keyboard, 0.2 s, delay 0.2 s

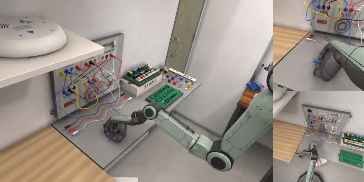R -25 792 734, -32 87 -37, -75 0 66, 8, tips 23 37 128, 24 76 131, 8 53 90, -13 49 80. Base. Camera 790, 7 55 83, 99 -13 0

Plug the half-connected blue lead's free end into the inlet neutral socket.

> d1 s1 x6 thumb -1 5 0 index 0 -5 0
